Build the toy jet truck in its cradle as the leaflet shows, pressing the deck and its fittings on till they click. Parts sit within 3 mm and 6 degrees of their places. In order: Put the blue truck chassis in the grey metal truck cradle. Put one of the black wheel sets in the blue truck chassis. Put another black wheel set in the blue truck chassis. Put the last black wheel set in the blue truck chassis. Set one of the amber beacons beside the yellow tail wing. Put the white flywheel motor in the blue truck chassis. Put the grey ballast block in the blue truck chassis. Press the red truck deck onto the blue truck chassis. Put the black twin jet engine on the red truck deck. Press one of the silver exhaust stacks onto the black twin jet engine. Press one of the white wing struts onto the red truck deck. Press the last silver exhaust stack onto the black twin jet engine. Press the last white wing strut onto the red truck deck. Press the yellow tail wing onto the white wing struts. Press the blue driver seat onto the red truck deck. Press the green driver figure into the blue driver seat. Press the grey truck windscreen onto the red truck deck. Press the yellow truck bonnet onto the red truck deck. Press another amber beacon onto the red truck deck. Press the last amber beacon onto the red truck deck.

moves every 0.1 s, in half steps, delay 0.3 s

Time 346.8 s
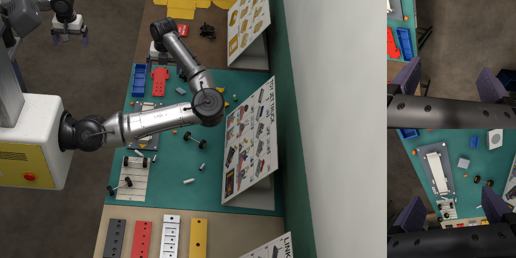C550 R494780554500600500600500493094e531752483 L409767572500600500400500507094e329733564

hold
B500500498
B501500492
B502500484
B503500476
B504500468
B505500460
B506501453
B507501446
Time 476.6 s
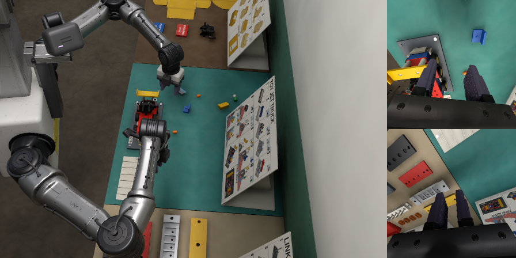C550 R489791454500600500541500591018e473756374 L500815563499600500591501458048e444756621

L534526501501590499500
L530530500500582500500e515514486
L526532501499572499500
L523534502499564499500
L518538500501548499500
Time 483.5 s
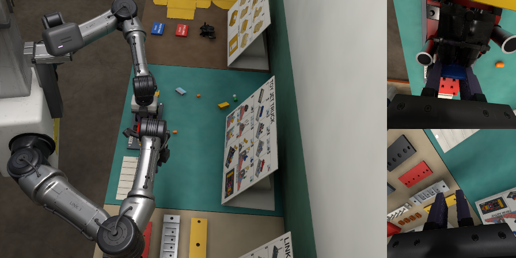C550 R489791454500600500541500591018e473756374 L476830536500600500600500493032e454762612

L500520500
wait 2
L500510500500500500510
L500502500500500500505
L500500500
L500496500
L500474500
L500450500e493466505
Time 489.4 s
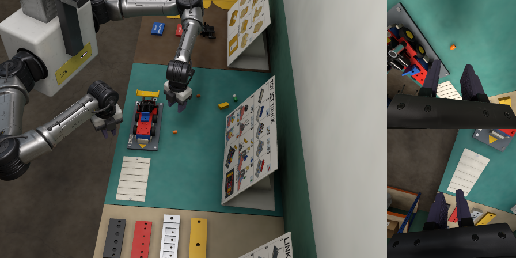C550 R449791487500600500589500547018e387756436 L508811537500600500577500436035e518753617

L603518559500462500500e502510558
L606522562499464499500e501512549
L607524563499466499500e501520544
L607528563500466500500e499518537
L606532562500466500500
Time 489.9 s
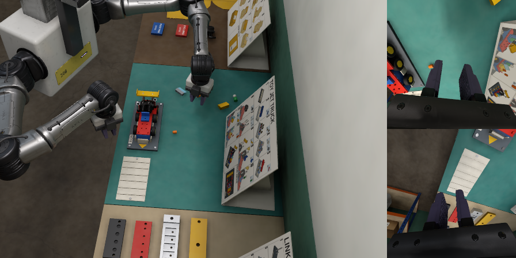C550 R450791488500600500589500547018e387756436 L531815550499600500593500463032e519755629

L598534555499468499500
L591538551499468499500
L576542544500470500500
L563544537500472500500
L548546527500480497500
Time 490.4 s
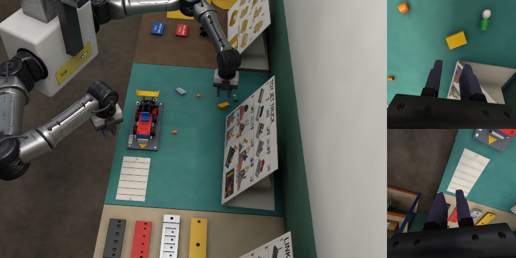C550 R450791488500600500589500547018e387756436 L557823566500600499600500491032e520761638

L537546519500486497500e502520489
L522542511
L513536506500498500500
L506522502
hold
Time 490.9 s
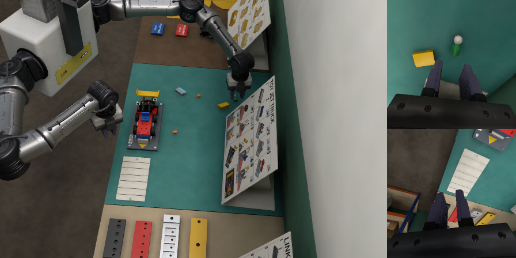C550 R450791488500600500589500547018e387756436 L571834574500600498599500511032e520768636

L501500499
hold
L499502499
L497518495
L498532493
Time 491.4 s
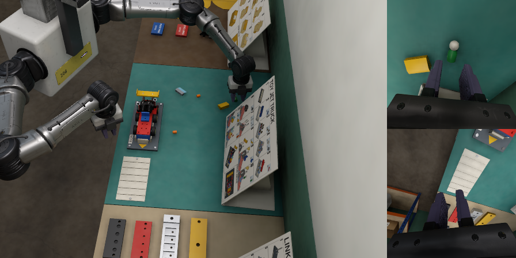C550 R450791488500600500589500547018e387756436 L572838575500600499599500511032e520771635

L498536493
L498528496
L500516500
hold
hold
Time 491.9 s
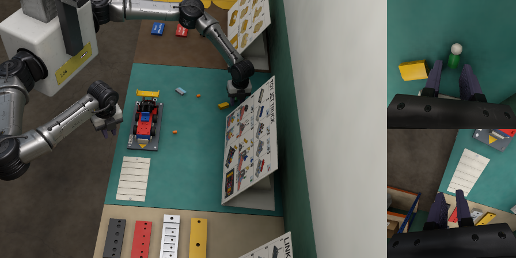C550 R449791487500600500589500547018e387756436 L571844573500600499599500511032e520774633

L500500500500500500475
hold
hold
hold
hold
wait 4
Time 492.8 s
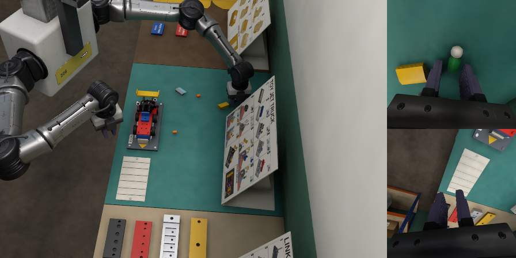C550 R450791488500600500589500547018e387756436 L572845574500600498599500511032e520775633

hold
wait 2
R509488514510506495512 L497476500500496500500
R522478530519510490500 L493450499503492500500
R538476553529518483500 L483434495507476501500e502454507
R552484571537522477500 L467434492513456504500
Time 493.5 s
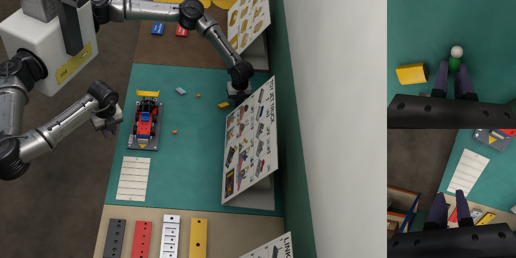C550 R450791488500600500589500547018e387756436 L572845574500600499599500511015e520775633

R563494586539524471500 L448438486517440507500
R572500594539526468500e543520509 L434444481520432510500
R577506600536526465500e553524513 L424450477521428513500
R578508599533524465500e561526519 L419454476519428514500
R575514593529522464500 L413462474517430517500e498480490
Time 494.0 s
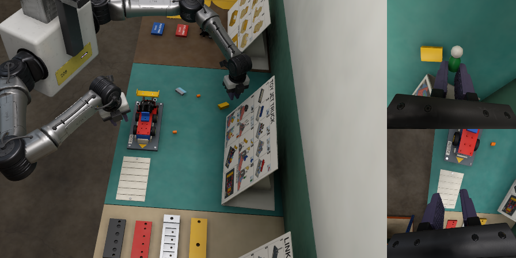C550 R460787502518595524592475529030e392758436 L565831572498600506592500538015e520765634

R571516585526522464500 L408466471512432519500e500480492
R562516574523520465500 L406466467511432521500
R556520563519518466500 L405472466508432521500
R548522551514516472500 L405474466506430524500
R539524543511512478500 L406474464503430524500
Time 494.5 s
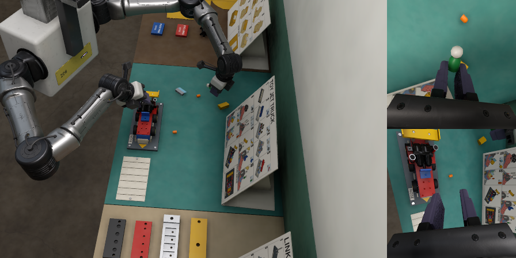C550 R479789526551576541583445499030e407765441 L544819566478597514553500585015e520758631

R532524531506508487500 L413476465498434523500e498494523
R524522521 L420478466497436521500
R515514510500502497500 L433482470495442520500
R504506504 L443484474495446517500
L450484475495456514500
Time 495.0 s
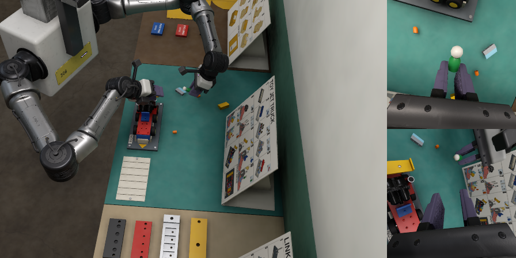C550 R491795538570558542569430482030e419778448 L521813557456590498496500600015e519756635

L456484477495466512500
L463484481496478507500
L471486485497488503500
L481490491
hold
